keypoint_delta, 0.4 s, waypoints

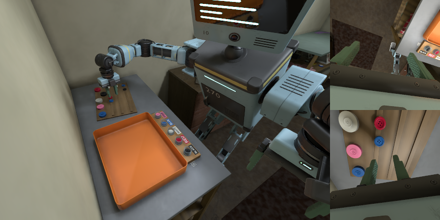R -307 543 778, 1 100 0, 74 -1 67, 37. L 253 329 144, 0 100 -1, -62 1 78, 110. Base. Camera 628, 2 65 76, 100 -3 0

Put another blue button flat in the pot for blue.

R476534517488499513503500492 L500500500 B500500500
